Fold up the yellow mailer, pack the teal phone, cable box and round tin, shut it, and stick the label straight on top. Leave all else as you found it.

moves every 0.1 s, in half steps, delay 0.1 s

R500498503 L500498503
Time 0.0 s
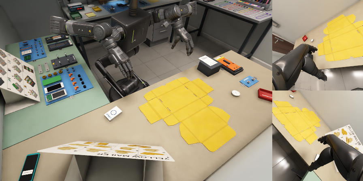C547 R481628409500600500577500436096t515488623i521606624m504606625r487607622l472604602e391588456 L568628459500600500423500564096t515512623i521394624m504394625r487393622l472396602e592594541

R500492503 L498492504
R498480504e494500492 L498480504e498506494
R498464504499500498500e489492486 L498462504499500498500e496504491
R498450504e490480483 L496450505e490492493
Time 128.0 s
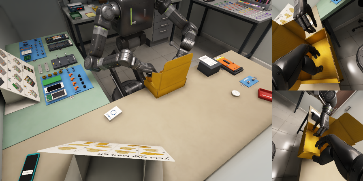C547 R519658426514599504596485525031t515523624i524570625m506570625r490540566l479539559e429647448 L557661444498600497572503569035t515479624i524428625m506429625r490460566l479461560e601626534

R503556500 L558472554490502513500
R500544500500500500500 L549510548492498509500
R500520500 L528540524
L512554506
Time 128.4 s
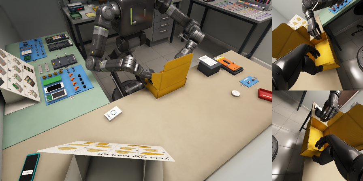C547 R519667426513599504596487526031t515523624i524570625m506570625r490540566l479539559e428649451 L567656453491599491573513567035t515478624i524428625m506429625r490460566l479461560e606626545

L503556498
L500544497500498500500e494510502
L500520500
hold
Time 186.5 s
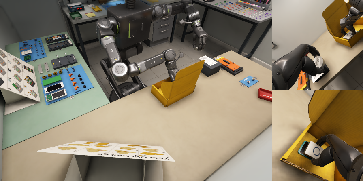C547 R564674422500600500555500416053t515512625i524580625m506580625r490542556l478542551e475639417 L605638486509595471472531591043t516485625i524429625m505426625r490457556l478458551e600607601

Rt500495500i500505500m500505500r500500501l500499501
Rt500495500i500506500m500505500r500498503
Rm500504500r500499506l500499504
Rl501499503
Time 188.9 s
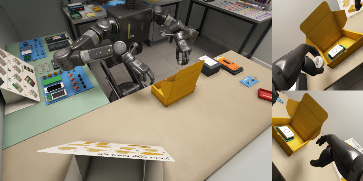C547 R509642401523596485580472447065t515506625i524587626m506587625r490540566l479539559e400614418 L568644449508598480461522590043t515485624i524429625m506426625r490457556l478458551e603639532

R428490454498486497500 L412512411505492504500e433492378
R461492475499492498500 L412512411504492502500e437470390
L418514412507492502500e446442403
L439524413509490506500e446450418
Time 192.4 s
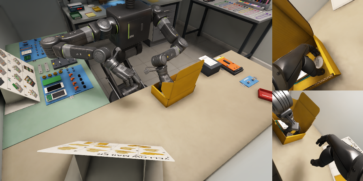C547 R494640391527595486584469455062t515508625i524585626m506585625r490540566l478539560e385605429 L543677408500600500446500584061t516492625i524417626m506417625r490458558l478460553e575640494

Li500501500m500495500r500502504l500500502
Li500504500m500498500
L501490502l500500502
L501470502i500502500m500501500r500500502
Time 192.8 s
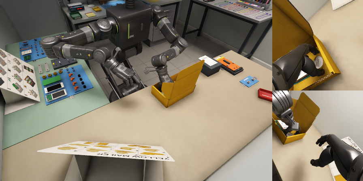C547 R494641391527595486584469455062t515508625i524585626m506585625r490540566l478539560e385605429 L543677408500600500446500584066t515493625i524413626m506410625r490461564l478460557e575640494

L500442503m500503500l500500502
L496412505m500504500r500499501e507456482
L490396517m500504500l501501502e507448482
L479388536e511442484
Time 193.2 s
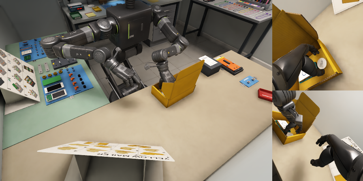C547 R494641391527595486584469455062t515508625i524585626m506585625r490540566l478539560e385605429 L543667409500600500446500584065t515493625i524414626m506412625r490460566l478460559e576635492

R506502508499494498500 L482398556497504500500e536430501
R520508517498480494500 L507412575490514497500e569432531
R535512526498466491500 L541428581484524495500e584468564
R546516531499458488500 L575440579480534493500
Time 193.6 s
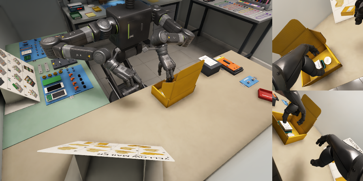C547 R495642392530595487586467461062t515508625i524585626m506585625r490540566l478539560e385606429 L540645419501600496450504586063t515493625i524414626m506415625r490460566l479461560e584622494

R550520533500452487500 L593444573477538492500
R551522531499450486500 L596448570477538492500
R551520531498450487500 L589440555477538492500
R550520533498450487500 L580424530477536492500
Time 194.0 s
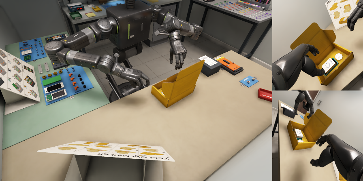C547 R506646399541591499591459491062t515508625i524585626m506585625r490540566l478539560e391611424 L558633433503598479474521594063t515493625i524414626m506415625r490460566l479461560e603622517

R550530530499452486500e554550469 L557414489481526494500
R548550521500454483500 L523412445489514496500
R540564510501462484500 L498424411496506498500e475448421
R527568500502476489500 L490436394
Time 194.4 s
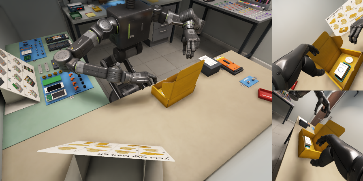C547 R517653405548587514584450522062t515508625i524586626m506585625r490540566l478539560e402622417 L570617431502594466493534594063t515493625i524414626m506415625r490460566l479461560e608617527

R512558496500490493500 L497464400500500500500
R504548502500496497500 L505498414
R502532503 L511528439
R502514503 L507552472
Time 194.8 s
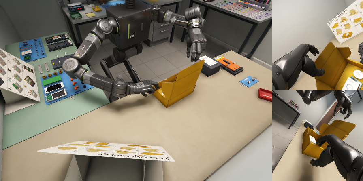C547 R521666404551583521577445531063t515508625i524586626m506586625r490540566l478539560e410633417 L569609408502594466495534594063t515492625i524414626m506415625r490460566l479461560e599610509

L496550505
L483528530
Ri500498500m499497501 L473508543
Rm499496501 L467504550
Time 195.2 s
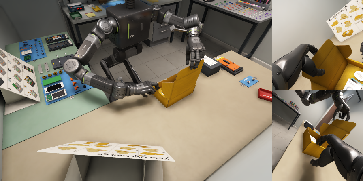C547 R521667404552583521577444531064t515508625i524587625m507588625r490540566l478539560e410633417 L568617409502594466494534594063t515493625i524414626m506415625r490460566l479461560e600615510

L467506553e513504520
Rm499495501 L467510553e513504520
L467514553
Ri499498500 L469518551i500502500
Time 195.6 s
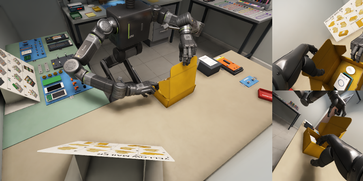C547 R521667404553582521577443531064t515508625i524586625m506588625r490540566l478539560e410633417 L561619419502594466494535594064t515493625i524413625m506415625r490460566l479461560e603616515

Rm500494501 L469524549
L473532543i500503500
R500510503i500498500 L476542538i501505500
Rm499492500 L482554526i501506500
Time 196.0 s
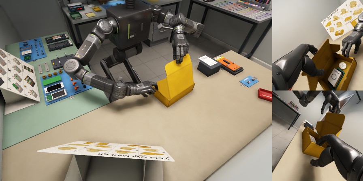C547 R521667405553583521577444531064t515508625i523586625m507589626r490540566l478539560e410633417 L555624429502594465494535593065t515493625i523411625m506415625r490460566l479461560e604620519

Ri500498500 L490564513i501508500
Rm499490499 L500568500i501510501
L507560492i500509501
Rm500489499 L507544492i500501500m500503502
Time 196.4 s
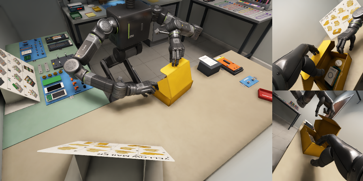C547 R521667405553583521577444531065t515508625i523586625m506589626r490540566l478539560e410634417 L553633432503593463494538593063t515493625i524417625m506412623r490460566l479461560e604628523

Ri501498500m500489498 L505528494i499497500m500504503
Rm500488498 Li499496500
hold
Rm499487499
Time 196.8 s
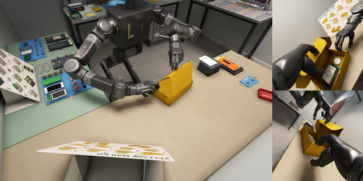C547 R521667405553582521577443531064t515508625i524585625m507588625r490540566l478539560e410634417 L553638431502594465494535593062t515492625i524416626m507416626r490460566l479461560e604629523

Ri500498501 Li500499500m499499501
Rm499487499
Rm499486498
Lm500499500
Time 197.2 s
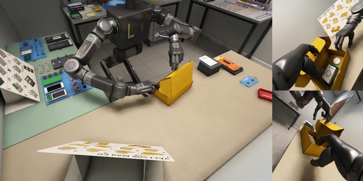C547 R521667405553582521577443531064t515508625i524585626m506588626r490540566l478539560e410634417 L553638431502594465494535594063t515492625i523415626m506415626r490460566l479461560e604629523

Rt500494500i501506500m499493499 L498492507t500505500i500495500m500493500
Ri501508500m499495499 L486472528t500506500i500493500m500490500e506478501
Ri500508500m499496500 L493450548496506501500m500490499
Ri500503499m499496500 L521434562481518502500m500493499
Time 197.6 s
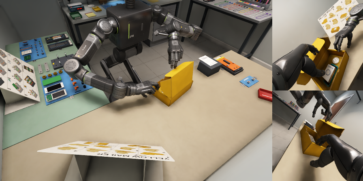C547 R521667405552583521577444531072t515503625i524591626m506588625r490540566l478539560e410633417 L551634435502594465495535594074t515497625i524409626m506408626r490460566l479461560e604628523

R497494500 L555436563472530503500
R490466497t500499500i500499500m499495501 L581444554468540504500m500501500
R486440491498500501500m500497500 L587462532468540504500m500504500e517482645
R487428482500496497500m501504500 L578484507474534505500e506480598
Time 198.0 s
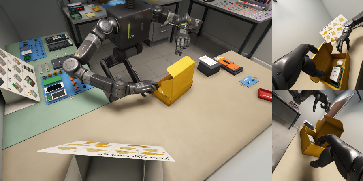C547 R520663404551583520577445531072t515502625i524593625m505585625r490540566l478539560e409632417 L563622446490585449514552584078t515498625i524408626m506404625r490460566l479461560e611625547

R492430479504492495500m501506500 L570502487480530507500
R496432475504492492500m500506500e516484488 L568510477483528508500m500501500e493526510
R503426470507490490500e524486485 L571518469484530505500e482566473
R506420468506488488500 L569528463484534505500e475584444
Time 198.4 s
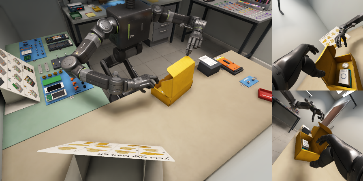C547 R519646398555579526572439534076t515501625i524592626m506592625r490540566l478539560e411627414 L579622441472576441531565569076t515498625i523408626m506407625r490460566l479461560e610628558

R521418469506488488500 L549534463486530505500
R548418471508490487500 L513540468490518503500
R576428481506494488500 L490536477
R590450492504498489500 L488520491
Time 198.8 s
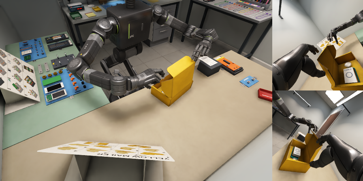C547 R526631393559573534564432536076t515501625i524592626m506592625r490540566l478539560e420627410 L584630434462571441538571560076t515498625i523408626m506407625r490460566l479461560e607638549

R580480507502500493500
R558514521e542508496
R538526527 L493500498
R530520530 L481500484
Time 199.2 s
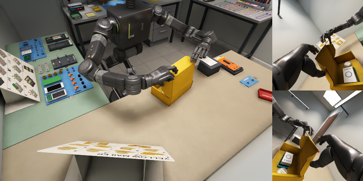C547 R541629394561571535562429535076t515501625i524592626m506592625r490540566l478539560e435628407 L583631434462571440538571559076t515498625i523408626m506407625r490460566l479461560e606640548

R530510533 L468502474
R528506534 L464504472
R517508535 L465508484
R495514534i500501500m500499500 L468514507t500497500i500501500m500502500
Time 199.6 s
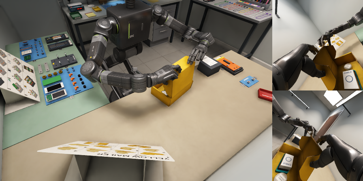C547 R547632401561571535562429535077t515500624i524592626m506592625r490540566l478539560e437630408 L577632429462571440538571560078t515500624i523407625m506407625r490460566l479461560e605641543

R477520532t500505500i499499500m500497500r500500499l500500499 L468520524t500493500i500504500m500504500r500500498l500499498
R470518533t500508501i499497500m500496500r500500497l500500497 L469518531t501493501r500500497l501500497e503506533
R470516533t501507501l501500497e460504507 L469518531t502493501i500505501m500504500e503504533
R471518532t502507500i500496500m500497500r500500497 L470520530i500505501r500500497l500500497e499506531
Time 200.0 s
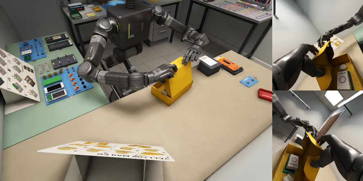C547 R543636407562571535561429535073t514503625i524592626m506590625r490540564l478539558e432632409 L571636433462571440538571559073t514496625i524408625m506410625r490460564l479461558e605642548

R473520530t502504500r500500497l501501498 L472522529t502497500i500504500m500502500r500500497e497508530
R475524529t501502500r500500497l500500498 L473526530t502499500i500502500m500501500
R472524523496500508500i500498500m500497500r500501498l500500498 L477524530508500497500t501500500r500499499l500499499
R470516517488500521500t501500500i500499500m500498500l500500499 L484516532522500489500t501501500r500499501l500499500
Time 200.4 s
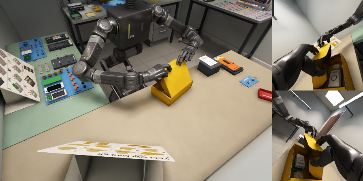C547 R537641413561571535562430535068t515506625i524589626m506589625r490540561l479540555e424633411 L565641440462571440538570560070t515495625i524410626m506410625r490460561l479461555e605643554

R470508510483500530500r500501500 L491508532530502483500m500501500l500500501
R470502507481500534500r500500501l500500501 L497504530534502479500t500501500i499500500r499500502l501500502
R478500504483500528500r500500502l500500502 L500502523528500481500
R488498501491500514500t500495500i500504500m501505500 L500498513t499503500i500498500m501498500r500500502l500500502
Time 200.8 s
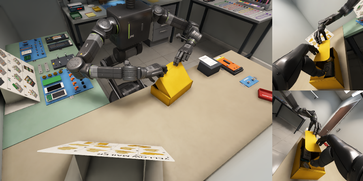C547 R530643415543587524576450543067t516506625i524588626m506588625r490541561l479540556e419624410 L564644446473587459547549573072t515496625i523410626m506409625r490459562l479460557e609632555

Rm501506500r500500502l500500502 L499498506505500496500r500500502
Rm501506500r500500502 Lm501498500r500500502l500500502
Rm500502500l500500502 Lr500500502
Rm500499500r499500502 L498486507500498500500l500500501
